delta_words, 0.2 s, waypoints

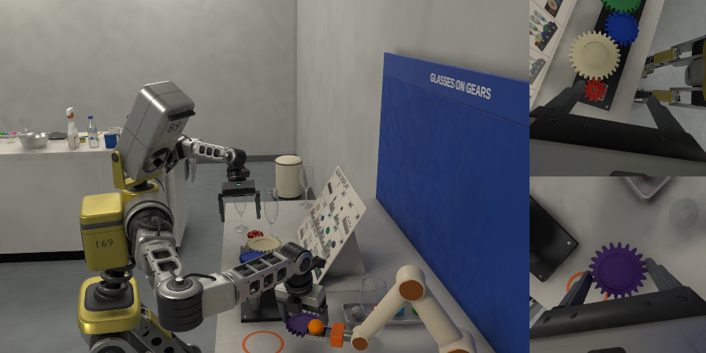R 85 708 1001, 13 97 23, 88 -1 -48, 93. L -92 624 1477, 9 87 -49, -98 0 -17, 110. Base. Camera 769, -1 31 95, 100 2 0

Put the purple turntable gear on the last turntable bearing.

R left 41 up 19 away 23 ccw 6 close 10 L right 0 B500500500
